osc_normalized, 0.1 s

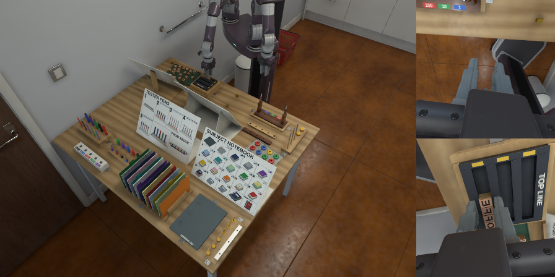R 373 118 108, 0 1 -100, 89 45 0, 25. L 138 431 269, -1 0 -100, 35 -94 -1, 23. Base. Camera 1012 1646 1420, -24 -59 -77, -91 41 -3

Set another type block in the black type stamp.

[0.082, -0.113, 0.002, 0.001, -0.003, -0.070, 0.53, -0.002, 0.000, 0.000, 0.000, 0.000, 0.000, 0.51, 0.000, 0.000, 0.000]
